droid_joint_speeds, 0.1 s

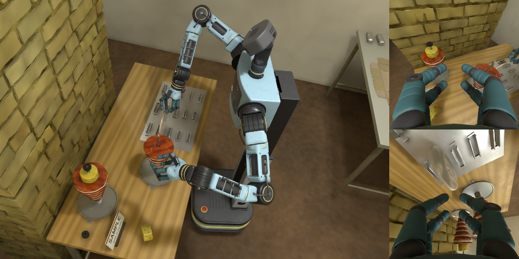R joints 117 39 -146 124 57 -24 -37, 434 -104 215, 31 37 -88, -75 66 1, 18, tips 18 -17 131, 19 17 131, -19 17 131, -19 -17 131. L joints -20 51 49 120 97 -72 60, 451 387 440, 72 -49 -48, -56 -83 0, 26, tips 19 21 131, 19 -21 131, -19 -21 131, -19 21 131. Torso joints 852. Base. Camera 421 1056 1531, -8 -61 -78, -99 0 10

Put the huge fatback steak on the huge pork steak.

[-0.75, 0.48, 0.80, -0.65, 1.28, -1.06, -2.82, 0.84, 0.000, 0.000, 0.000, 0.000, 0.000, 0.000, 0.000, 0.000, 0.000, 0.000, 0.000, 0.000, 0.00, 0.00, 0.00, 0.00, 0.00, 0.00, 0.00, 0.77, 0.000, 0.000, 0.000, 0.000, 0.000, 0.000, 0.000, 0.000, 0.000, 0.000, 0.000, 0.000, 0.000, 0.000, 0.000, 0.00]
